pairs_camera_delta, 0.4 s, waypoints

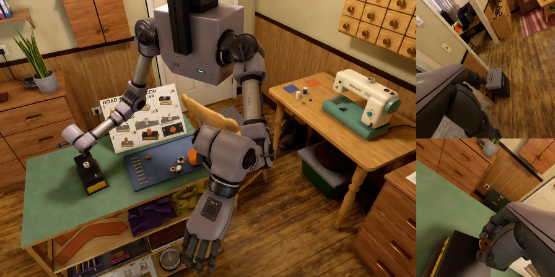R -641 73 1438, 5 76 65, -34 -60 73, 18, tips 13 30 124, 22 63 125, 5 64 125, -12 43 56, -28 40 51. L -9 229 626, 5 76 65, 57 -55 61, 96, tips 15 12 123, 26 -105 124, 5 -106 125, -16 -106 122, -40 -102 103. Base. Camera 1050, -5 -76 -65

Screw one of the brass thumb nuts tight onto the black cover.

R: position x=+1 y=-3 z=+1 rotation rx=+0.2 ry=+0.6 rz=+0.3 grip=+3 thumb thumb_x=+0 thumb_y=-2 thumb_z=+0 index index_x=+0 index_y=+2 index_z=+0 middle middle_x=+0 middle_y=+1 middle_z=+0 ring ring_x=+0 ring_y=+0 ring_z=+0 little little_x=+0 little_y=+0 little_z=+0 | L: position x=+0 y=+0 z=+1 | base forward=+0 left=+0 turn_left=+0.0
